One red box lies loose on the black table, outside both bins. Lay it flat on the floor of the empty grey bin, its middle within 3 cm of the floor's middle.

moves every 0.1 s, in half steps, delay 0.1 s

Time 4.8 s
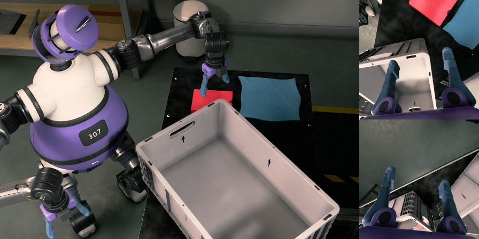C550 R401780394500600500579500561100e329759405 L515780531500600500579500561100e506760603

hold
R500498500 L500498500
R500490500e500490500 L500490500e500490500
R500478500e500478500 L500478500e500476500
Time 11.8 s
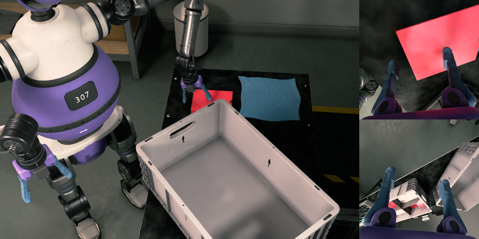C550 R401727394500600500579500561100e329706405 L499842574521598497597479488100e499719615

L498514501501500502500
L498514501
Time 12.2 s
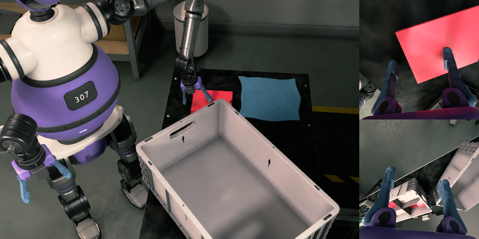C550 R400727394500600500579500561100e329706405 L499844574523597497597477488100e500721614

L485508495500506506500
L470504491500512506500
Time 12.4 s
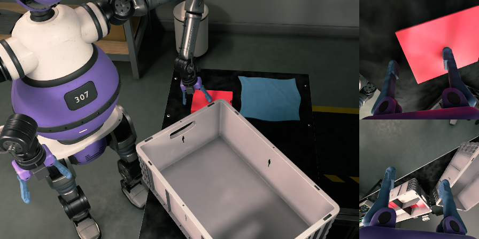C550 R400727394500600500579500561100e329706405 L499844574523597497596477488100e500721614

L454504483500520506500
L444504480502524506500
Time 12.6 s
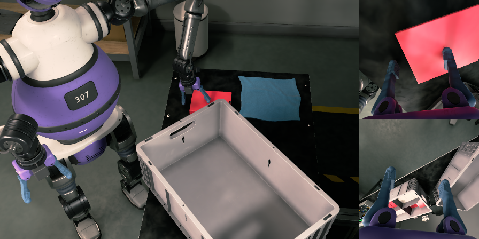C550 R401727394500600500579500561100e329707405 L497844573523597496596477484100e500721613

L441504479502526506500
L441506479500526504500
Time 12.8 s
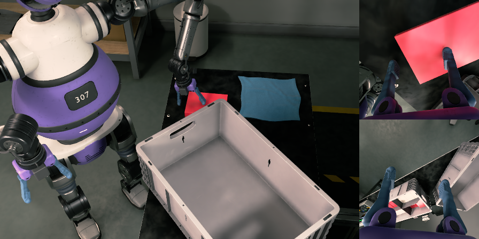C550 R401727394500600500579500561100e329706405 L491843571522597495594477476100e500723612

L441506479500526504500
L444506480502526504500
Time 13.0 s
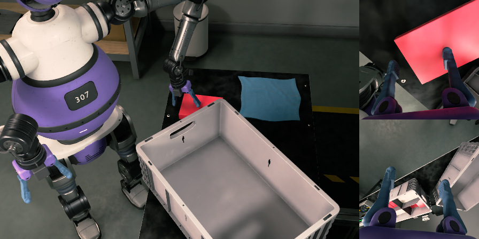C550 R401727394500600500579500561100e329706405 L485843568521597493592477467100e501725611

L443504478502526504500
L443504478502526506500
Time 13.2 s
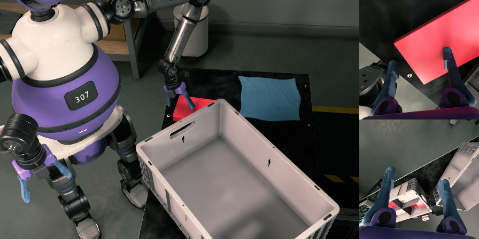C550 R401727394500600500579500561100e329706405 L479843566521597491588477459100e501728610

L444504480502526506500
L446506479502526504500e509530470
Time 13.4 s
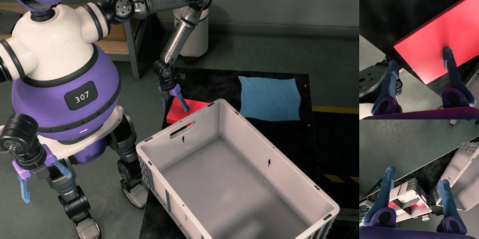C550 R401727394500600500579500561100e329706405 L474843564520597489584478451100e501730608

L445506478502526504500
L447504477502526504500
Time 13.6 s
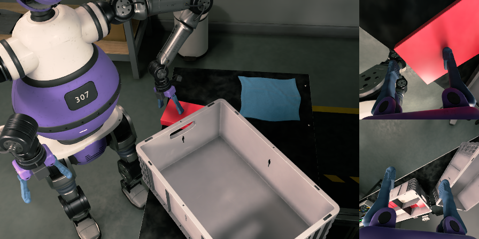C550 R401727394500600500579500561100e329707405 L468843562518597487579478443100e502733605

L447504477503526503500
L449504478503526503500
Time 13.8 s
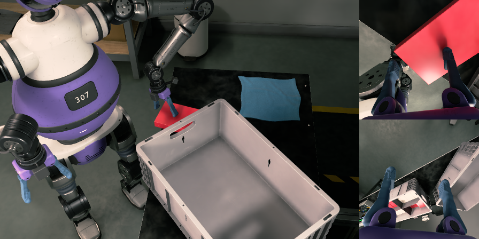C550 R401727394500600500579500561100e329707405 L462843559517597485574478436100e503737602

L460504482502520504500
L471504488502514504500
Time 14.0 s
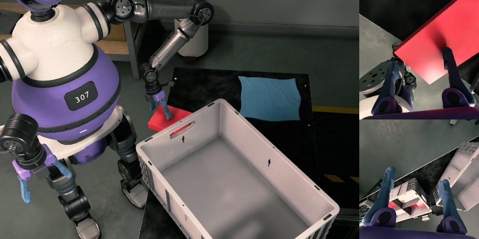C550 R401727394500600500579500561100e329707405 L457843556516597484567478430100e503741599

L482504494503510503500
hold
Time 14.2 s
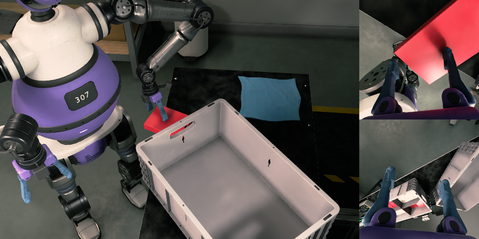C550 R401727394500600500579500561100e329707405 L454843555515597483564478426100e502743597

hold
hold
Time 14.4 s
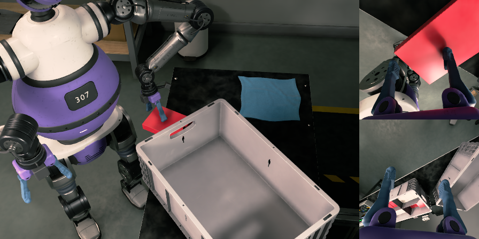C550 R401727394500600500579500561100e329707405 L454843555514598484563478425100e502744597

L497504499489500494500
L499502498476500484500
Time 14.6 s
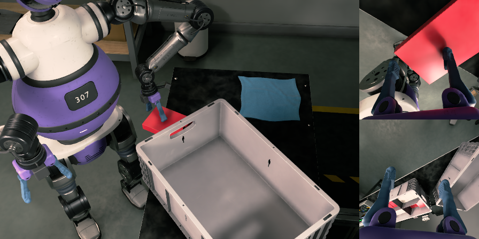C550 R401727394500600500579500561100e329707405 L454843555515597482563477425100e502744597

L501498497472502479500
L500498496471500478500
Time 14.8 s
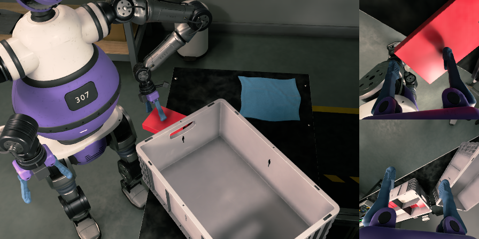C550 R401727394500600500579500561100e329707405 L453844555522594472560465429100e501746598

L500500496471500478500
L500500496471500478500e481536495
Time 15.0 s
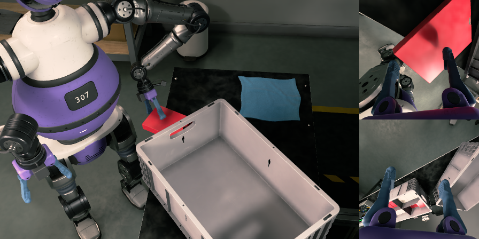C550 R401727394500600500579500561100e329707405 L453844554530588462557452433100e499749599

L501502497473498477500
L500504496473498477500
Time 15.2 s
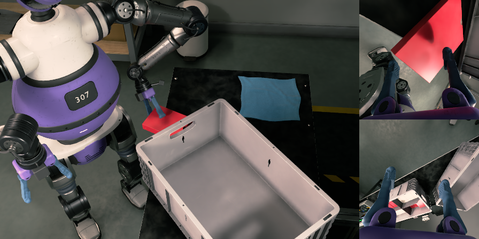C550 R401727394500600500579500561100e329706405 L454844554537580453552440439100e497753599

L500504496472498475500
L500504496472498475500
